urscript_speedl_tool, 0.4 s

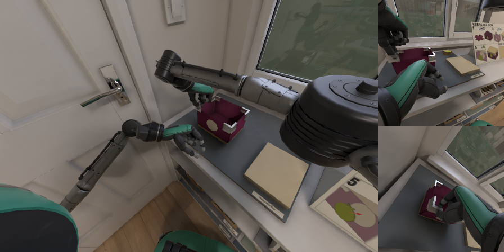R 27 314 418, 6 100 4, 82 -7 56, 0, tips 16 38 124, 18 54 125, 6 45 63, -10 43 56, -22 41 51. L 11 365 233, 58 71 -40, -75 26 -61, 5, tips 15 -32 125, 15 -61 125, 6 -44 74, -10 -40 66, -22 -39 60. Base. Camera 457, -4 72 69, 100 6 0

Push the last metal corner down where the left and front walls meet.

speedl(in_tool([-0.003, 0.003, 0.018, 0.00, 0.00, -0.03]), a=5) # right
rq_move(255) # right
set_thumb([0.000, 0.000, 0.000]) # right
set_index([0.000, 0.000, 0.000]) # right
set_middle([0.000, 0.000, 0.000]) # right
set_ring([0.000, 0.000, 0.000]) # right
set_little([0.000, 0.000, 0.000]) # right
speedl(in_tool([0.000, 0.000, 0.000, 0.00, 0.00, 0.00]), a=5) # left
rq_move(241) # left
set_thumb([0.000, 0.000, 0.000]) # left
set_index([0.000, 0.000, 0.000]) # left
set_middle([0.000, 0.000, 0.000]) # left
set_ring([0.000, 0.000, 0.000]) # left
set_little([0.000, 0.000, 0.000]) # left
set_base([0.000, 0.000, 0.000])
